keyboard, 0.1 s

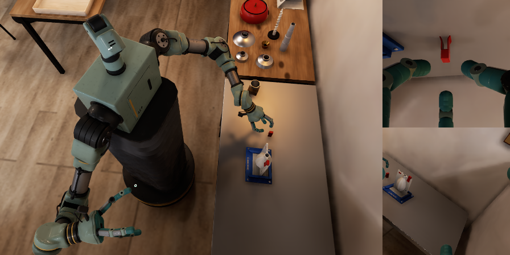R -204 798 94, 96 7 26, 26 4 -96, 142, tips 0 -82 147, 71 41 147, -71 41 147. L 363 1208 605, 63 73 -27, 1 34 94, 41, tips 0 28 146, 25 -14 146, -25 -15 147. Base. Camera 1290, -3 90 44, 100 3 0

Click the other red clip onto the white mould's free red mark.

L> d7 f8 s3
